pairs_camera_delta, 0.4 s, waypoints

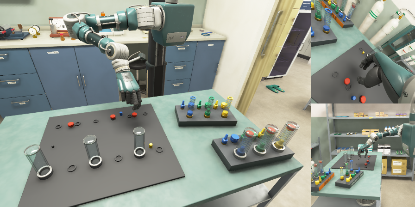R -93 3 697, -2 85 53, 49 47 -73, 29, tips 15 25 125, 24 69 126, 6 69 126, -10 40 66, -21 39 59. Base. Camera 501, 4 -82 -57

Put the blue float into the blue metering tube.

position x=-65 y=+9 z=+50 rotation rx=+0.2 ry=+0.3 rz=+0.3 thumb thumb_x=+0 thumb_y=-1 thumb_z=+0 index index_x=+0 index_y=+0 index_z=+0 middle middle_x=+0 middle_y=+0 middle_z=+0 little little_x=+0 little_y=+0 little_z=+1 | base forward=+0 left=+0 turn_left=+0.0
